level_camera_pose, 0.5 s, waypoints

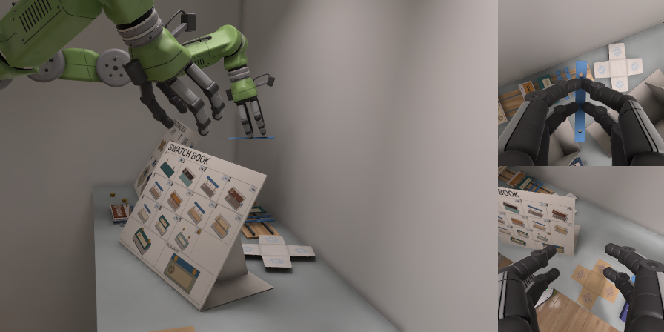R -87 96 751, 39 79 47, 76 0 -65, 63, tips 18 -40 147, 18 40 147, -18 40 147, -18 -40 147. L 32 198 1310, 34 94 -2, -8 0 -100, 0, tips 18 6 146, 18 -7 146, -18 -10 146, -18 9 146. Base. Camera 496, 1 22 97, 100 -6 0
R478524438539579547576500435063t500500500i500500500m500500500r500500500 L508550577534594498492500400000t500500500i500500500m500500500r500500500 B500500500

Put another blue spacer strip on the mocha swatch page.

R478524438540579547576500435064i500501500r500501500 L483537587537593490474500403000t500497499i500503498m500505498r500495498
